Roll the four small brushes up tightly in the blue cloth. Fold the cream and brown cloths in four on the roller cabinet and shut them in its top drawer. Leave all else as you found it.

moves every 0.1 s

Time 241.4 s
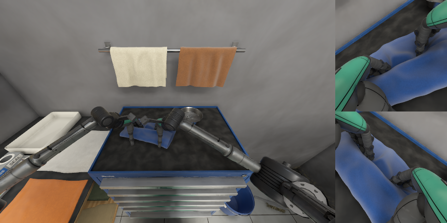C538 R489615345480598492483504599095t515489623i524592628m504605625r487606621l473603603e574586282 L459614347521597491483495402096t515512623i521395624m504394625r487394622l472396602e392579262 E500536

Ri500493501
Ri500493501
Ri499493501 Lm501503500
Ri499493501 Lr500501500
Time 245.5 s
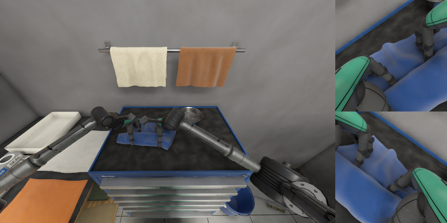C538 R489614345480598492483504598082t515488623i523569629m505601626r487606621l473603603e574586282 L459614347521597491483495402080t515513623i521441626m505395625r488395622l472396602e392579262 E500536

hold
Ri499496500
Ri499494499
Ri500495499
Ri500499500
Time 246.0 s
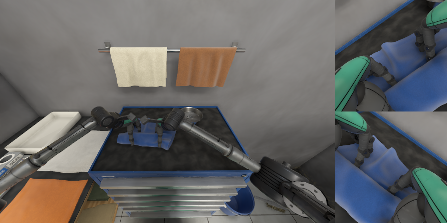C538 R489614345480598492483504598081t515486622i522564629m505602626r487606621l473603603e574586282 L459614347521597491483495402080t515513623i521442626m505395625r488395622l472396602e392579262 E500536

Li500504499
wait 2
Ri500499500
Ri500503500
Ri500498500
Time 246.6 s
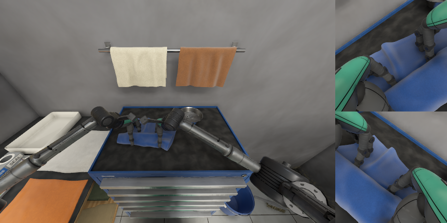C538 R489614345480598492483504598083t515487623i522567629m505602626r487606621l473603603e574586282 L459614347521597491483495402079t515513623i521443626m505395625r488395622l472396602e392579262 E500536

Ri500499500
hold
Ri500499500
hold
hold
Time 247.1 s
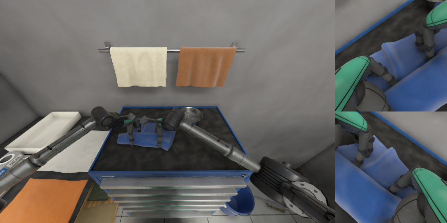C538 R489615345480598492483504598082t515487623i522566629m505602626r487606621l473603603e574586282 L459614347521597491483495402079t515513623i521443626m505395625r488395622l472396602e392579262 E500536

hold
hold
hold
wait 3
Ri499503500
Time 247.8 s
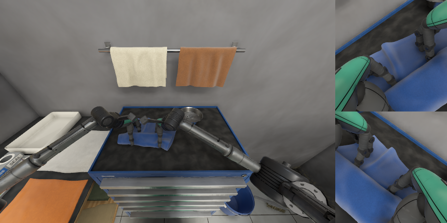C538 R489615345480598492483504598082t515487623i522566629m505602626r487606621l473603603e574586282 L459614347521597491483495402079t515513623i521443626m505395625r488395622l472396602e392579262 E500536

Ri500499500
Ri501500500
Ri501501500
Ri500501500
hold
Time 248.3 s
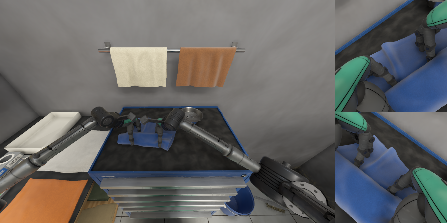C538 R489614345480598492483504598082t515487623i522565629m505602626r487606621l473603603e574586282 L459614347521597491483495402079t515513623i521443626m505395625r488395622l472396602e392579262 E500536

hold
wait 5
R501501498502502500500t500516501i499529496m499490499r500486500l500493504
R501499494505503500500t500518501i498538492m499488499r500484500
R501498492506504501500t501518500i498530493m499488499r500489500
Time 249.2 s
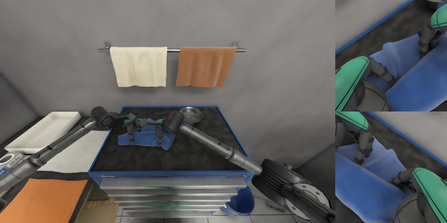C538 R489614343480598497486500599077t515501624i521592625m504594625r487593622l473595607e575587281 L459614347521597491483495402079t515513623i521443626m505396625r488395622l472396602e392579262 E500536

R500497491506505501500t501509500i500511498m500495500r500499500
R499498490506506500500t501510500i500492502m500494500r500497500l500496502
R499499490505507499500t500510501i501486503r500492500l500491502
R500500492503506500500t500506501i500490501r500491500
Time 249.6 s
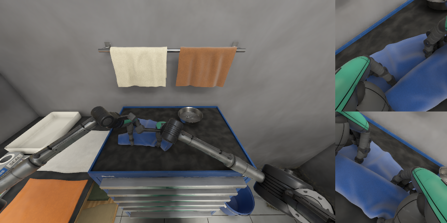C538 R489614340480598506494492600061t515511624i521588626m504587625r487587622l473587609e576589278 L459614347521597491483494402079t515513623i521444626m505396625r488395622l472396602e392579262 E500536

R499501494502504500500m500497500r500492500l500494500
R500503496r500499500l500497500
R500504498t500501500
R500503499500500500500t499500500
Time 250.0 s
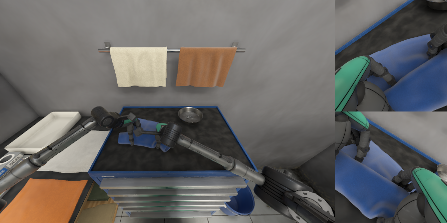C538 R489614339480598508497491600061t516510625i521587625m504586625r487585622l473583609e576590277 L459614347521597491483495402078t515513623i521444626m505396625r488395622l472396602e392579262 E500536

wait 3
Rt500501500
Rm500499500
hold
hold
Rt499500500
hold
hold
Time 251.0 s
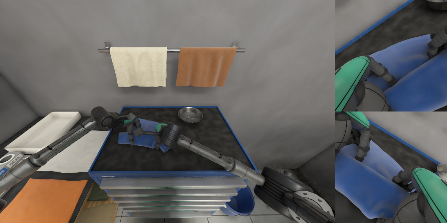C538 R489615339480598508497491600063t515508625i521587625m504586625r487585622l473583609e576590277 L459614347521597491483495402078t515513623i521444626m505396625r488395622l472396602e392579262 E500536

R500501501t500499500i500502500m500501500r500502500l499502500
R500501503499500500500t500491501i500508501m500508501r500509501l499510498
R500501505498500500500t500483500i500516500m500516501r500515500l500515496
R499500505498500500500t500482498i500515498m500518500r500518500l500516494
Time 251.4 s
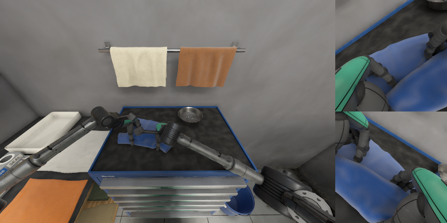C538 R489615340480598507497493600088t515496625i521600626m504598626r487597622l472595607e575590277 L459614347521597491483495402077t515513623i521446625m505395625r488395622l472396602e392579262 E500536

R499500505498500500500
R500499504498500500500i500504499l500507496
R500499505498500500500
R500500505498500501500l500502499
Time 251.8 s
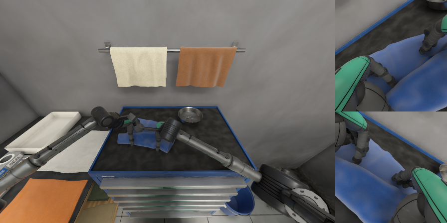C538 R489615341480598504497496600096t515488623i521606624m504606625r487606622l472604602e574590279 L459614347521597491483495402077t515513623i521446625m505395625r488395622l472396602e392579262 E500536

R500500505498500501500
R500500504498500500500
R500499504498500500500
R500500505498500500500
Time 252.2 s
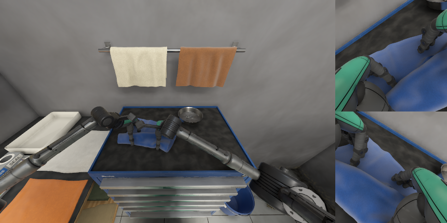C538 R489615343480598501497498600096t515488623i521606624m504606625r487606622l472604602e573589279 L459614347521597491483495402077t515513623i521446625m505395625r488395622l472396602e392579262 E500536

R500500505498500500500
R500500505498500500500
R500500505498500500500
R500500505
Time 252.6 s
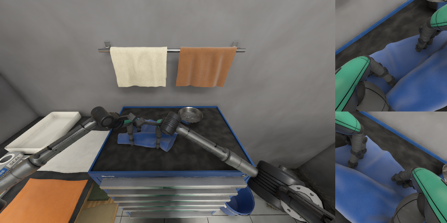C538 R489615345480598498497501600096t515488623i521606624m504606625r487606622l472604602e572588280 L459614347521597491483495402077t515513623i521446625m505395625r488395622l472396602e392579262 E500536

R500500504498500500500
R500500504
R500500504498500500500
Rr500501499
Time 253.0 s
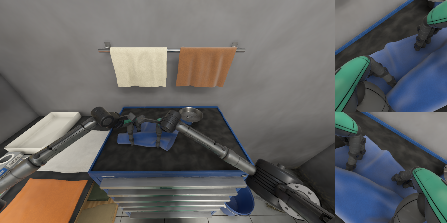C538 R489615346480598496497503600096t515488623i521606624m504606625r487606622l472604602e571588281 L459614347521597491483495402077t515513623i521446625m505395625r488395622l472396602e392579262 E500536

Rm501501500
hold
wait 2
R500497500501500500500
R499494500502500501500
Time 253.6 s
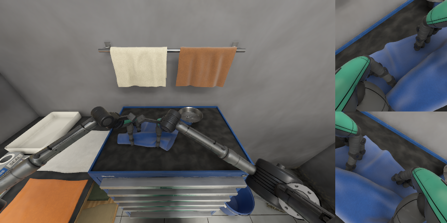C538 R489614346480598496497503600096t515488623i521606624m505607625r487607621l472604602e571588281 L459614347521597491483495402077t515513623i521446625m505395625r488395622l472396602e392579262 E500536

R499493499503500501500m499500500
R498494498
R497496495502500500500
R495497493502500500500
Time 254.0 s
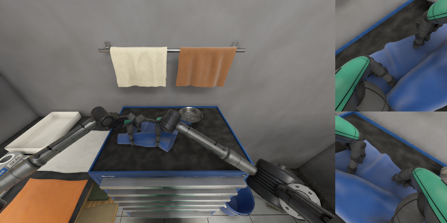C538 R488612345479598500497500600096t515488623i521606624m504607625r487607621l472604602e572588281 L459614347521597491483495402077t515513623i521446625m505395625r488395622l472396602e392579262 E500536

R494499491502500500500
R493500491502500500500
R494501492
R495502493501500500500
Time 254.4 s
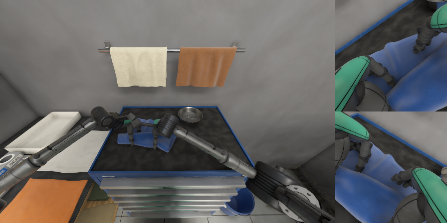C538 R485612342479598502497497600096t515488623i521606624m504607625r487607621l472604602e571589280 L459614347521597491483495402077t515513623i521446625m505395625r488395622l472396602e392579262 E500536

R497503495501500500500
R498504496
R499504498501500500500
R500504498
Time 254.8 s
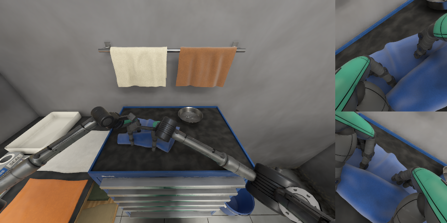C538 R485613340479598504497496600096t515488623i521606624m504607625r487607621l472604602e571590279 L459614347521597491483495402077t515513623i521446625m505395625r488395622l472396602e392579262 E500536

R500504498
R500503498501500500500
R499502499
hold
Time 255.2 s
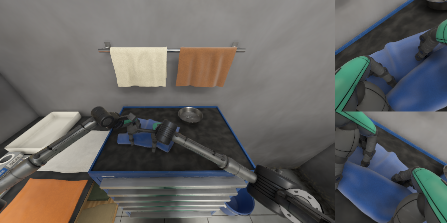C538 R484615339479598505497494600096t515488623i521606624m504607625r487607621l472604602e571591278 L459614347521597491483495402077t515513623i521446625m505395625r488395622l472396602e392579262 E500536

hold
hold
R500500499t500511501i500495501m500494500r500493501l500496502
R500500497t500516501i500489501m500489500r500487501l500492504
R500499496501501500500t500514501i500488501m500488500r500487500l500492504
